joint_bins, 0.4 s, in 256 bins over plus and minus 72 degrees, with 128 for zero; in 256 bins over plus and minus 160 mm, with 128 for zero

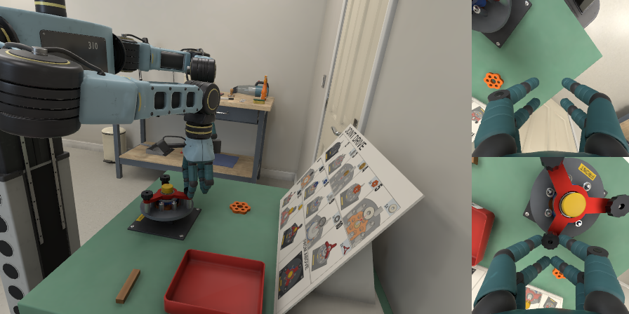R joints 81 22 -91 97 -99 86 131, 437 -24 96, 0 0 -100, -57 82 0, 21, tips 19 -18 131, 19 19 131, -19 8 128, -19 -8 128. L joints 86 58 -89 129 -94 89 -151, 367 178 141, 0 0 -100, -75 66 0, 33, tips 19 24 131, 19 -24 131, -19 -24 131, -19 24 131. Torso joints 734. Base. Camera 647 -583 403, -20 92 -34, 97 24 9

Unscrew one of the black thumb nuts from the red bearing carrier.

130 128 125 133 129 126 44 13 128 128 128 128 128 128 128 128 128 128 128 128 128 128 128 128 128 128 128 74 128 128 128 128 128 128 128 128 128 128 128 128 128 128 128 128
